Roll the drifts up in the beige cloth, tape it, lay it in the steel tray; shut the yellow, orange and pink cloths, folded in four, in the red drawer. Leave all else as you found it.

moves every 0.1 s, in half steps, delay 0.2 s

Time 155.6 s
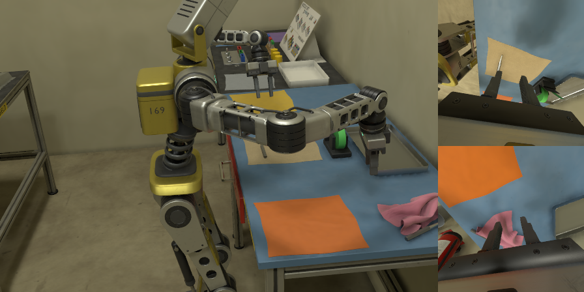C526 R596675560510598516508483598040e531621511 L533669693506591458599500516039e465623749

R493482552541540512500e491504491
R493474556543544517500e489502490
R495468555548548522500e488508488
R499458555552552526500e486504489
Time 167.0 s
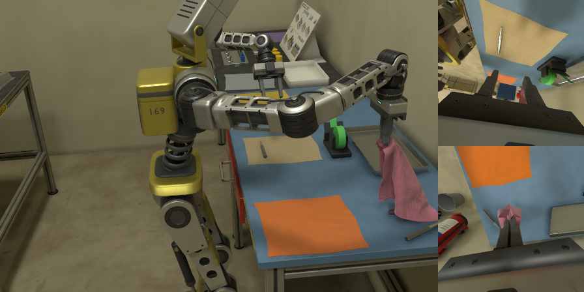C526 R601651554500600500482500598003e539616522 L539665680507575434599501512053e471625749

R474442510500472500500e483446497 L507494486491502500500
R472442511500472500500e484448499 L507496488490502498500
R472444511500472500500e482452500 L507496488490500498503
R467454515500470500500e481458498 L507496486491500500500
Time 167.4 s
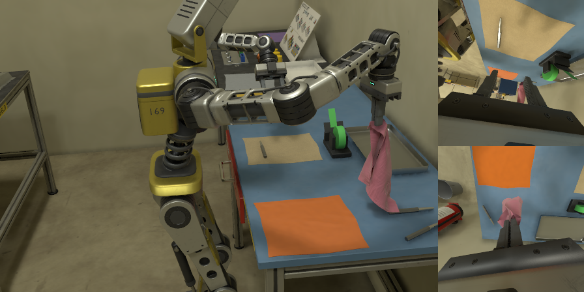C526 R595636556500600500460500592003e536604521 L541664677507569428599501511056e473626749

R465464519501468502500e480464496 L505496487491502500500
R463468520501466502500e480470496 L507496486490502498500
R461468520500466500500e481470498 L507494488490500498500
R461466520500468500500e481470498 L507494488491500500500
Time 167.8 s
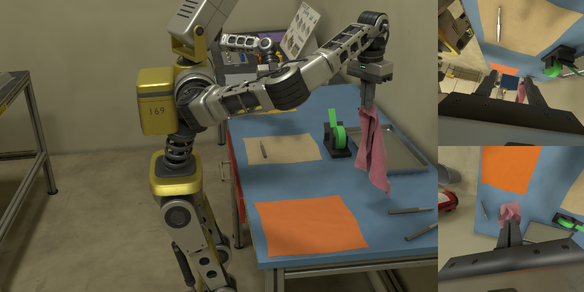C526 R588627559500600500440500580003e532596520 L543663674507564424600501510059e474627748

R461466520500468500500e480468500 L507494486491500500504
R462468522500468500500e480468500 L507496486493502499500
R462468522500468500500e481470502 L507496488492502497500
R462468522501468502500e480470505 L507496488490500498500
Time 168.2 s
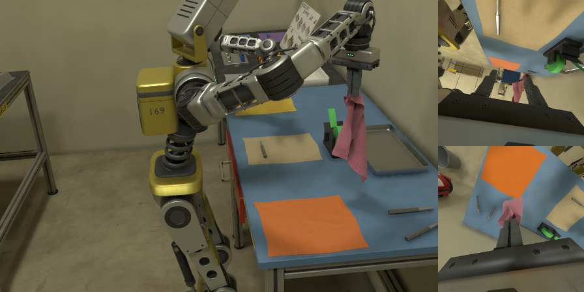C526 R580621563500600500424500565003e528591520 L544662672507559420600501510063e476627748

R464472521501466502500e480472505 L505496487491500500503
R466480522500466500500e488482503 L505494487491502500500
R469490523500468500500e494492501 L507494488490502498500
R472494524500468500500 L507496488491500500500
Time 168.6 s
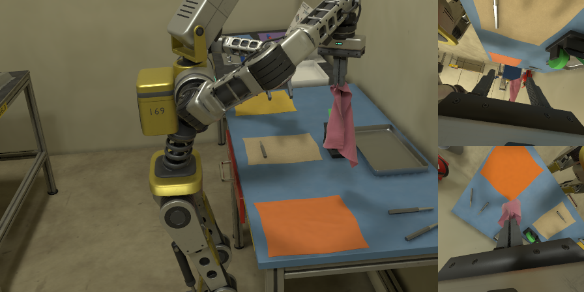C526 R572614568500600500411500545003e524584520 L545661669507554416600501509066e478628748

R472494526500468500500 L507496488491500500503
R470494525500468500500 L507494486490500498500
R472496524501468502500 L507496488490502498500
R475496523501470502500 L506496489491502500500
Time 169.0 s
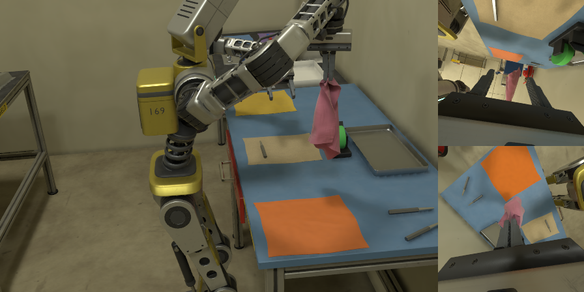C526 R566612573500600500402501522003e523583521 L547660666507548413600501508069e480630748

R477496522500472500500 L506496489493500499500
R481496516500478500500 L505496491495500498500
R485496511500486500500 L502498495496500500500
L501498497
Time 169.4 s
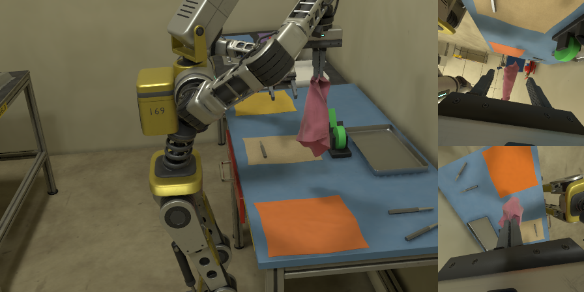C526 R559611579500600500400500498002e524583522 L548659663507542409600500507069e482631747

R499500503500498500500
L500500500
hold
hold
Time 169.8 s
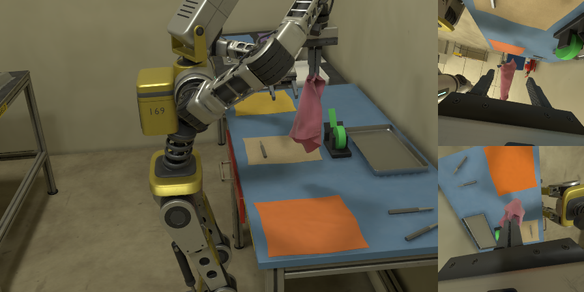C526 R558611580500600500400500493002e524583522 L548659663507541409600500507069e482631747

L500500500
hold
hold
hold
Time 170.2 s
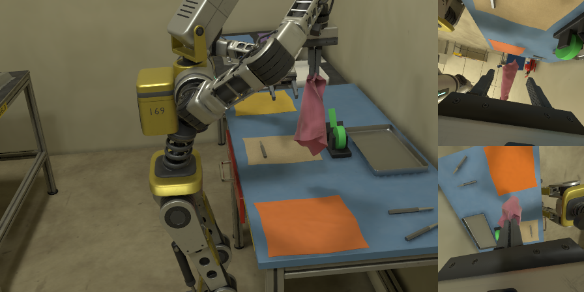C526 R558611580500600500400500493002e524583522 L549659663507541409600500507069e482631747

hold
hold
hold
hold
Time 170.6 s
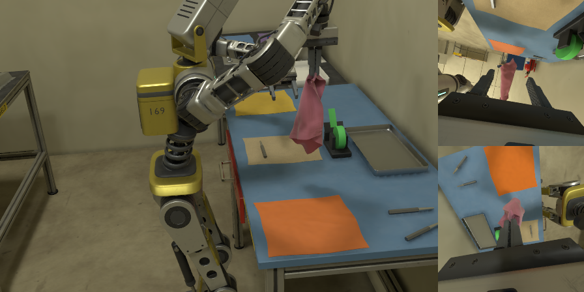C526 R558611580500600500400500493002e524583522 L549659663507541409600500507069e482631747

hold
hold
hold
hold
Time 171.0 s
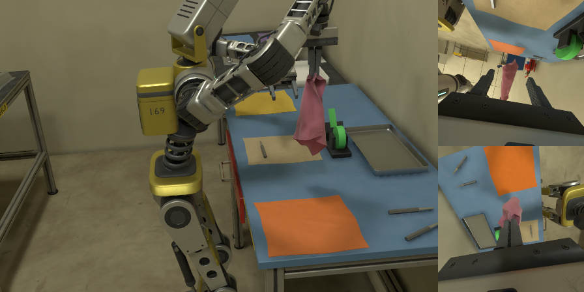C526 R558611580500600500400500493002e524583522 L549659663507541409600500507069e482631747

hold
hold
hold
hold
